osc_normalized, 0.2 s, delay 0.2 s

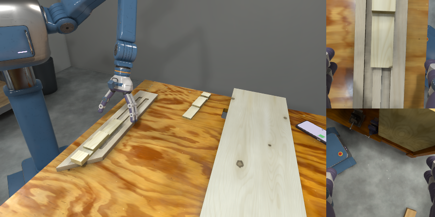R 514 -397 211, 24 33 -92, 88 -47 6, 126, tips 0 -75 146, 12 74 147, -12 74 147. L 486 274 63, 22 -31 -93, -83 -55 -1, 126, tips 0 75 146, 12 -74 147, -12 -74 146. Camera 1152 16 532, -69 49 -53, 56 83 4

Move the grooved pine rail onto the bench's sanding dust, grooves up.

[0.000, 0.000, 0.000, 0.000, 0.000, 0.000, -1.00, 0.000, 0.000, 0.000, 0.000, 0.000, 0.000, 0.000, 0.000, 0.000, 0.007, 0.002, -0.100, -0.005, -0.010, 0.010, -1.00, 0.000, 0.000, 0.000, 0.000, 0.000, 0.000, 0.000, 0.000, 0.000]
